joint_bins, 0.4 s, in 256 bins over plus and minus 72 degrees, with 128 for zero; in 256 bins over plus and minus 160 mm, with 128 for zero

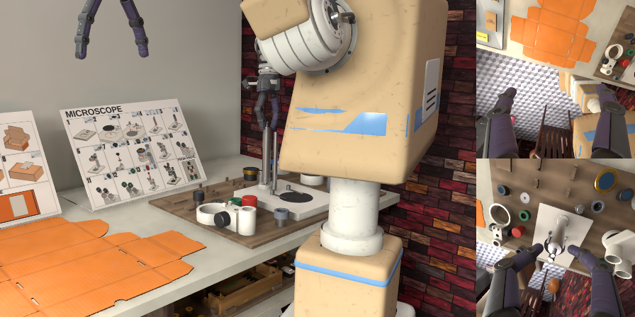R joints 126 51 -129 109 -67 26 -119, 350 -333 219, -8 17 -98, -10 -98 -16, 39, tips 0 -28 146, 0 28 147. L joints 159 24 -136 98 -78 57 -126, 350 289 439, 0 0 -100, 0 -100 0, 126, tips 0 75 146, 0 -74 147. Torso joints 532. Base. Camera -214 899 452, 46 -86 -24, -88 -48 1

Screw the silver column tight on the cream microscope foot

134 122 127 137 126 121 101 80 128 128 128 128 128 128 128 128 128 128 128 128 128 255 128 128 128 128 128 128 127 128 128 128
